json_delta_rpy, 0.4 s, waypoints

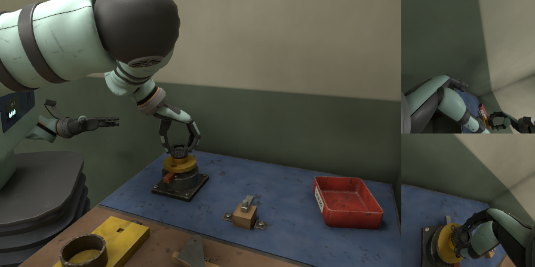R 421 -31 103, 0 0 -100, 100 5 0, 35, tips 12 15 104, 20 63 105, 5 63 105. L 220 210 104, 55 -78 31, -83 -49 24, 81, tips 13 10 103, 18 -89 104, 3 -90 105. Camera 361 -676 394, 16 92 -37, 98 -18 -3

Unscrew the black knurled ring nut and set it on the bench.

{"right": {"position": {"x": -0.2, "y": 0.2, "z": -0.8}, "rotation": {"roll": -0.1, "pitch": 0.1, "yaw": 20.0}, "grip": 0.25, "thumb": {"thumb_x": 2.1, "thumb_y": 20.3, "thumb_z": -5.1}, "index": {"index_x": -1.0, "index_y": -11.0, "index_z": -2.0}, "middle": {"middle_x": 0.0, "middle_y": -11.0, "middle_z": -3.0}}, "left": {"position": {"x": 0.1, "y": 0.2, "z": -0.1}, "rotation": {"roll": 0.0, "pitch": 0.0, "yaw": 0.1}, "thumb": {"thumb_x": 0.0, "thumb_y": -0.1, "thumb_z": 0.0}, "index": {"index_x": 0.0, "index_y": 0.1, "index_z": 0.0}, "middle": {"middle_x": 0.0, "middle_y": 0.1, "middle_z": 0.0}}}
